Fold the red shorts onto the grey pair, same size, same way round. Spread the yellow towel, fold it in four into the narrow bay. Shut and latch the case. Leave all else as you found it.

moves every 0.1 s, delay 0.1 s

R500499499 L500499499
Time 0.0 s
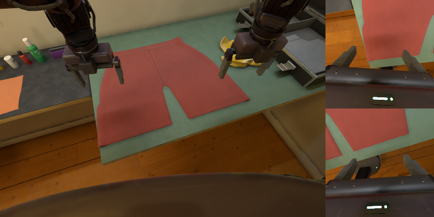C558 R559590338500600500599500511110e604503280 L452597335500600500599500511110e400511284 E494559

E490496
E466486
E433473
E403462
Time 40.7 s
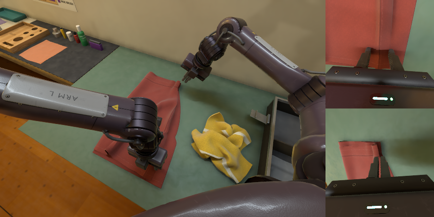C551 R524623390469591529584541463004e593570314 L488639299500600500590500457042e426529287 E480552

hold
L500500498500500500495
hold
L499500498500500500493
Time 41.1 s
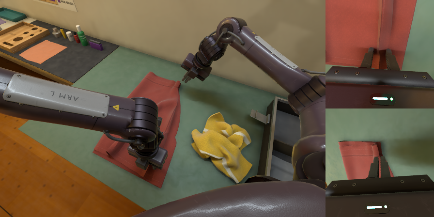C551 R524623390469591529584541463004e593570314 L488639299500600500591500457029e427529288 E480552

hold
L500500499500500499494
hold
L499501499500500500494
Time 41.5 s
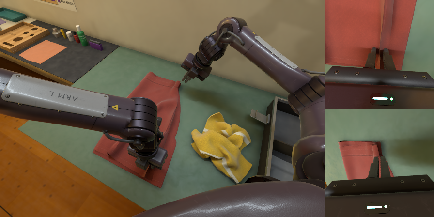C551 R524623390469591528584541463004e592570314 L488639299500600500591500457016e426529287 E480552

hold
L499500499500500500496
hold
L499500499500500500495
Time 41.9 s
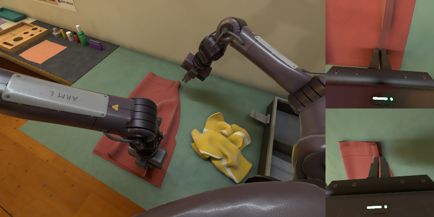C551 R524623390469591529584541463004e592570314 L488639299501600500590500457004e426529288 E480552

hold
hold
L499501499
hold
L499500499
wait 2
L500497498
L501494497499500500500
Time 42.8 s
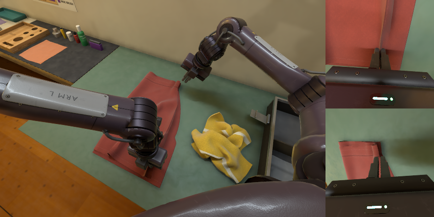C551 R524623390469591529584541463004e592570314 L488639299501600500590499457002e426529288 E480552

L503491496498500501500
L505489496497500501500
L506491495497500501500
L506494495497500500500
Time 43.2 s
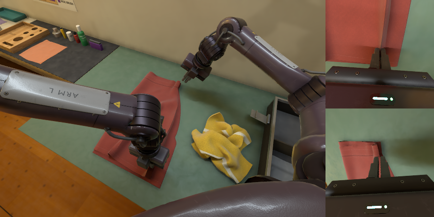C551 R524623390469591528584541463004e593570314 L489636298500600498590499457002e427528287 E480552

L507497494497500500500
L507499494497500500500
L508500493497500500500
L509500493497500500500
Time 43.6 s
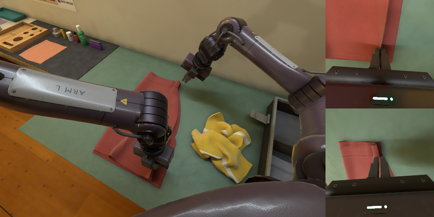C551 R524623390469591528584541463004e593570314 L493634296499600492591498458002e430528288 E480552

L510501492497501500500
L510502491497500500500
L508502493498500500500
L505502495498500500500
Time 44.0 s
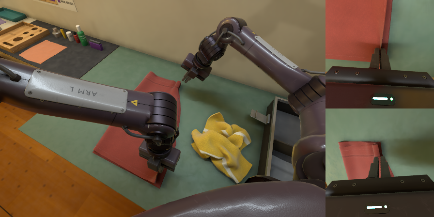C551 R524623390469591528584541463004e592570314 L497635293498599488590496458002e434530289 E480552

L502501496
hold
hold
L500499499
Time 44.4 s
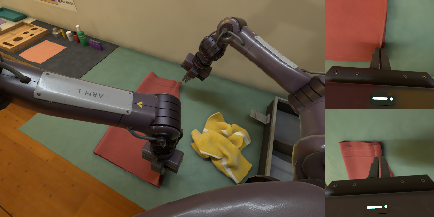C551 R524623390469591528584541463004e592570314 L498636292498599486590496458002e435531290 E480552

hold
L500500499500500500510
L500502499
L501503498500500499520
L506503495498500497500
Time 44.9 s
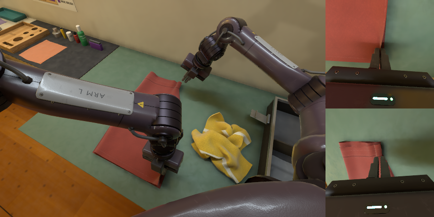C551 R524623390469591529584541463004e592570314 L499636292498599486590496458007e436531290 E480552

L511503493496500496500
L518502490494500495500e505506502
L520498489494500494503e504507502
L513493493e501503501
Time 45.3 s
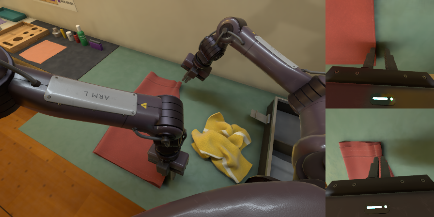C551 R524623390469591528584540463004e593570314 L505637289505598479590487458025e437534290 E480552

L506488497499499498504e500496499
L504480499
L502476500500500500500
L501478502501499501500
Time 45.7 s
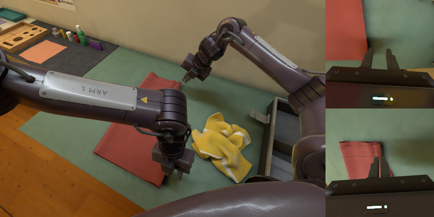C551 R524623390469591528584540463004e592570314 L508631288508597477590483459029e436533290 E480552

L500481503502498502505
L498482504503498502500
L496483505503498502500
L493484507503497502500
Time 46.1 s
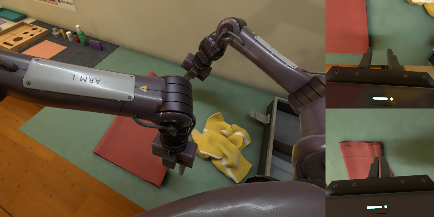C551 R524623390469591528584541463004e592570314 L508623289506598480591487461034e436528289 E480552

L491485508503497502505
L490485510504497502500
L489485511504497502500
L487485512503498502500
